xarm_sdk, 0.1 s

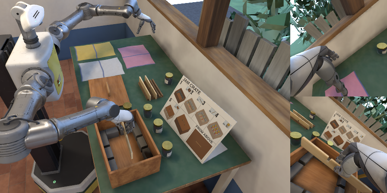R 448 -360 220, 0 0 -100, 98 20 0, 2, tips 17 39 134, 25 59 135, 7 57 135, -11 56 131. L 709 460 303, 0 0 -100, -100 -9 0, 104, tips 9 10 133, 25 -112 135, 6 -113 135, -11 -113 131. Base. Camera 405 -1022 1046, 15 72 -68, 98 -19 2
right.set_servo_cartesian([447.7, -359.6, 219.8, 179.8, -0.1, 101.3])
right.set_gripper_position(20)
right.move_thumb(16.7, 39.4, 133.7)
right.move_index(24.7, 58.5, 135.2)
right.move_middle(6.6, 57.5, 134.6)
right.move_ring(-11.4, 56.1, 131.3)
left.set_servo_cartesian([709.0, 460.3, 302.7, -179.9, -0.2, -84.6])
left.set_gripper_position(850)
left.move_thumb(8.8, 9.9, 133.1)
left.move_index(24.9, -112.4, 134.9)
left.move_middle(6.5, -112.6, 135.3)
left.move_ring(-11.3, -113.2, 131.3)
base.move(0.0, 0.0, 0.0)

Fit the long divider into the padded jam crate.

right.set_servo_cartesian([446.6, -361.2, 206.0, 180.0, -0.2, 101.2])
right.set_gripper_position(0)
right.move_thumb(15.8, 62.4, 124.7)
right.move_index(21.9, 44.3, 129.3)
right.move_middle(5.7, 50.4, 131.0)
right.move_ring(-11.3, 53.3, 129.8)
left.set_servo_cartesian([709.8, 460.1, 302.4, -180.0, -0.2, -84.5])
base.move(0.1, 0.0, 0.0)
